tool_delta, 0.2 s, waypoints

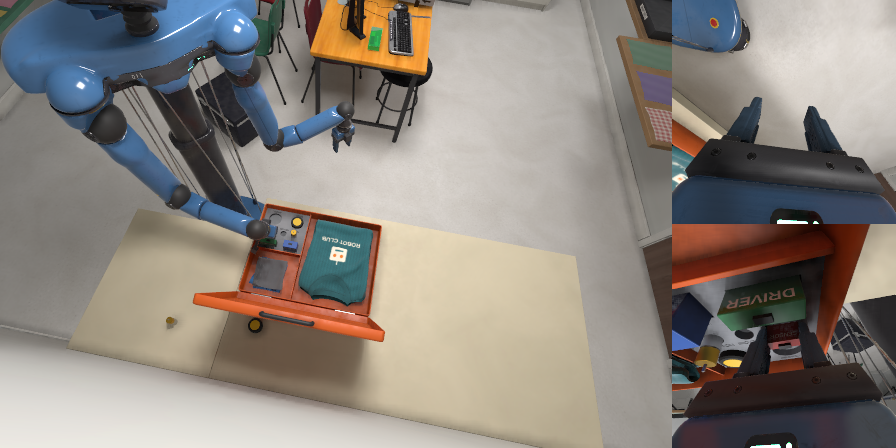R -221 1334 602, 8 91 41, -98 1 19, 41. L 94 1226 995, 0 100 0, 83 0 56, 60. Base. Camera 1377, 5 90 43, 100 -5 0

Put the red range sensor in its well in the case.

R500501500500500500515 L500500500500500500500 B500500500
